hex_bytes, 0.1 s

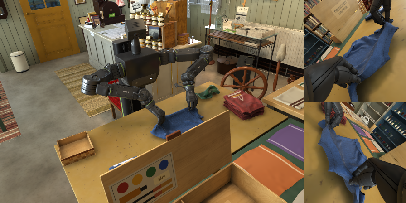R -12 818 1116, 0 100 0, 90 0 -44, 0, tips 15 35 106, 18 46 107, 4 42 105, -11 38 102, -24 39 92. L 180 818 1246, 0 100 0, -13 0 99, 0, tips 13 -35 106, 18 -47 107, 3 -45 106, -10 -39 103, -23 -40 92. Base. Camera 888, -4 52 86, 100 8 0

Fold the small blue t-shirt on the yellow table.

7F482179B7DB7FF80EFFF8008008008008008008008008008008008008008008007ED7DC79B82F7F7800FFF800800800800800800800800800800800800800800800800800800
